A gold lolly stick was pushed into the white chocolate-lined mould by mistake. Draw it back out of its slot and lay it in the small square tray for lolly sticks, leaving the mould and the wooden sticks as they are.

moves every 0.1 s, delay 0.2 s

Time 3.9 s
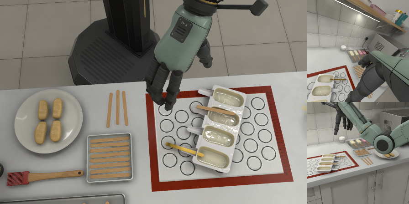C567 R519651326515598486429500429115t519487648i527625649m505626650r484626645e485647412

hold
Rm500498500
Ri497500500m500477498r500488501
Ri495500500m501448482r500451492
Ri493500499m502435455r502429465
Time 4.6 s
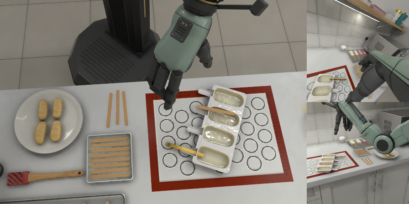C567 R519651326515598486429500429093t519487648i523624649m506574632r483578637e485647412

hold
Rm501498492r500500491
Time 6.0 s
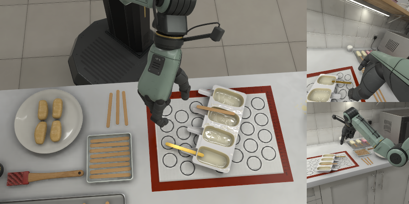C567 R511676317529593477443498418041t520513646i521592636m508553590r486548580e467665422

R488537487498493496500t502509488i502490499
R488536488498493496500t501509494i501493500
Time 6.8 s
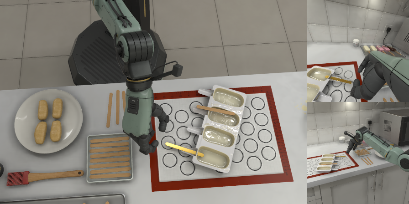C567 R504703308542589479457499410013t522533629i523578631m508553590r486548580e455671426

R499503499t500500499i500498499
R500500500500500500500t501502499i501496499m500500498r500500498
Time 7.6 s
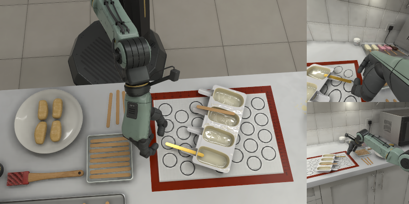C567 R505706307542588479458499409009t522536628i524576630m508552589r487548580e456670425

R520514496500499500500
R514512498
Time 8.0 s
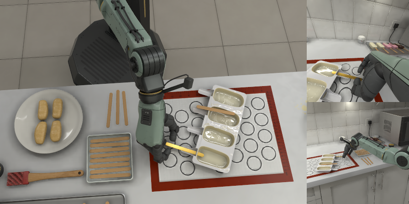C567 R514713305542588480459499409009t522536628i524576630m508553589r487548580e460667423

R504506499
hold
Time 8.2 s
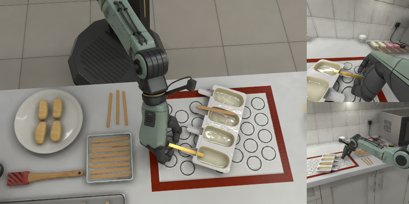C567 R515715304542588480459499409009t522536628i524576630m508553589r487548580e461667422

R500500500
Rt500502500i500498500
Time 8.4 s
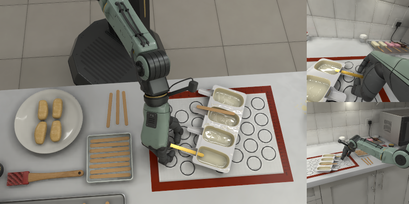C567 R516715304542588480459499409009t522536628i524576630m508553589r487548580e461667422

Rt500505500i500495500
R500501500
Ri500495500
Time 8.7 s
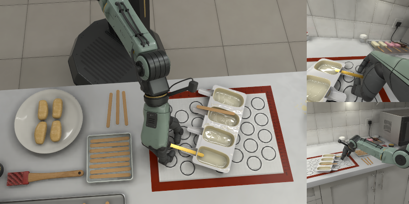C567 R516715304542588480459499409007t522538628i524575631m508552589r487548580e461667422

Ri501495500
Ri501495500
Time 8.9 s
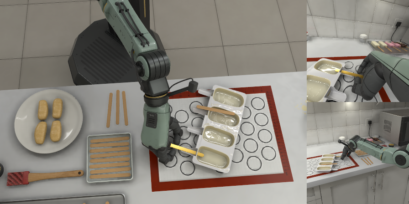C567 R516716304542588480459499409003t522540628i524572631m508552589r487548580e461667422

Rt500502500i501495500
Rt500504500i500495500
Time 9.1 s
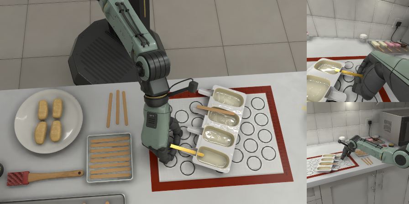C567 R516716304542588480459499409001t522541628i525569631m508552589r487548580e461667422

Rt500501499i500499499r500500499
Rt500503498i500497497m500500497r500500497
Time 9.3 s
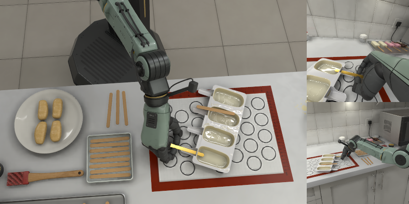C567 R516716304542588480459499409000t522541629i525567631m508552589r487548580e461667422

Rt501505497i501495496m500500496r500500496
hold
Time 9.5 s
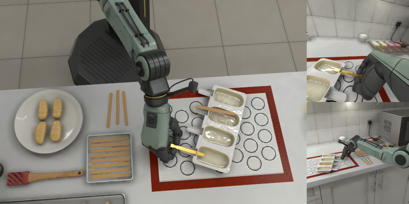C567 R516716304542588480459499409000t522541628i525567631m508553589r487548579e461667422

Rt501506498i501495498m500500496r500500496
Rm500500496
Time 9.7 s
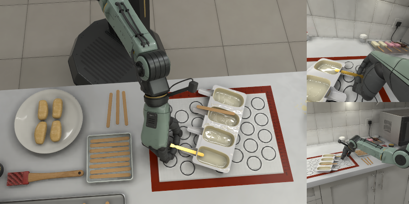C567 R516716304542588480459499409000t522542628i525566630m508553586r487548576e461667422

Rm500500496r500500497
Rm500500496r500501497
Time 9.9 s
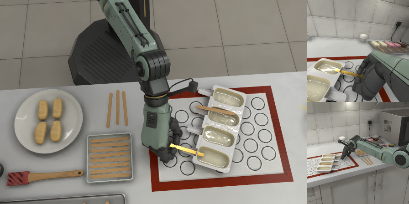C567 R516716304542588480459499409000t522542628i525567630m508553584r487548574e461667422

hold
R498499501m500500496r500501497
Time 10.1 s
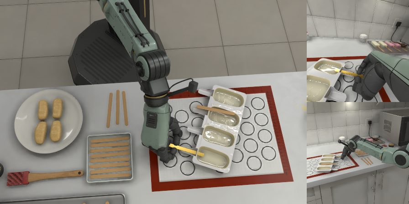C567 R516716304542588480459499409000t522543628i525567630m508553581r487549572e461667422

R494499502
R489499504m500501497r500501497
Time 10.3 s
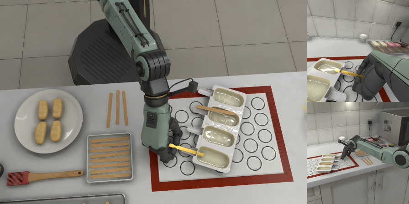C567 R515715304542588480459499409000t522543628i525567630m508553579r487549571e461667422

R484499506
R481498506
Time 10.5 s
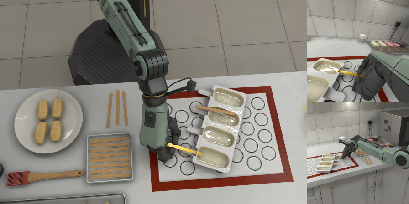C567 R513715305542588480458499409000t522543628i525567630m508553577r487550569e460668423

R480497506m500501499r500502499
R481493505
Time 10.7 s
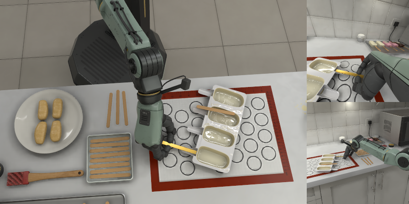C567 R509715307542588480458499409000t522543628i525567630m508554576r486550568e457670425

R486483502
R490476500
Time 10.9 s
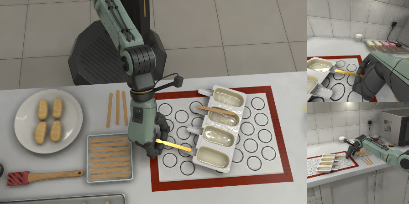C567 R505714308542588480459499409000t522543628i525567630m508554576r486552567e455671427

R493478499
R495484499500501500500
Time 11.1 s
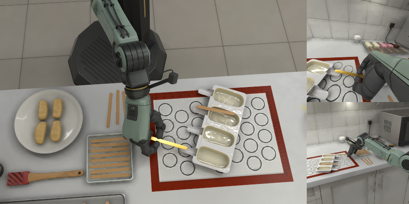C567 R502708308542588479458499409000t522543628i525567630m508555576r486552567e454672428

R498491499
R499498500500500500500
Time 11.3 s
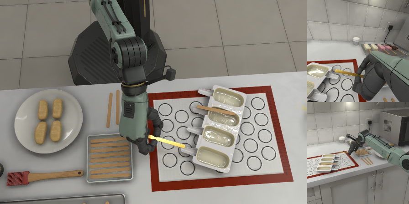C567 R501704308542588479458499409000t522543628i525567630m508555576r486552567e454672427

R500500500
hold
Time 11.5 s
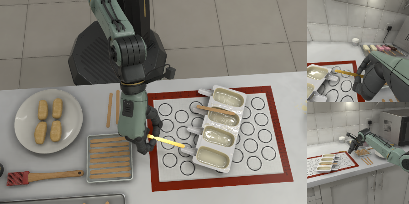C567 R501704308542588479458499409000t522543628i525567630m508555576r486552567e454672427

R498500500
R490500498500501500500
R479500496500503501500
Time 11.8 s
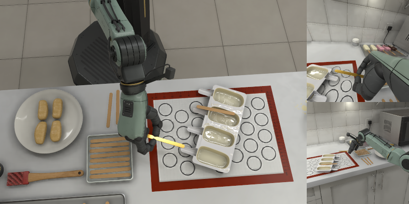C567 R501704308542588479458499409000t522543628i525567630m508555576r486552567e454672427

R465499493501505502500
R456500491501507502500
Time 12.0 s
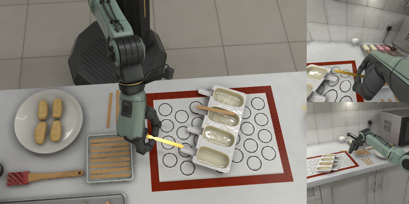C567 R498704307542588479457499410000t522543628i525567630m508555576r486552567e452672427

R451501490501508503500
R451504490502508503500
